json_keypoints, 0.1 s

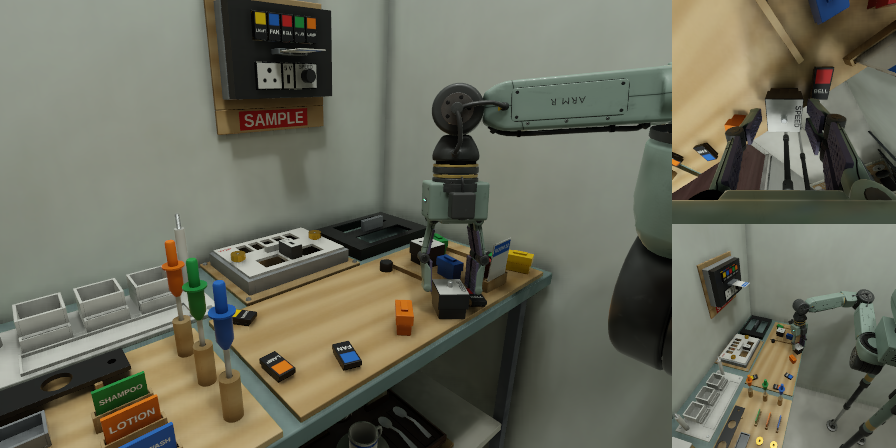R 552 -114 64, -12 8 -99, -53 -85 0, 57. Base. Camera 174 327 343, 80 -50 -32, -54 -84 -1
{"arm": {"points": [565.6, -123.3, 182.6, 572.1, -81.6, 63.9, 531.1, -147.0, 63.7]}, "base": [0.0, 0.0, 0.000]}

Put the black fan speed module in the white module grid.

{"arm": {"points": [565.5, -123.4, 182.8, 566.5, -90.6, 64.0, 536.7, -138.2, 63.9]}}
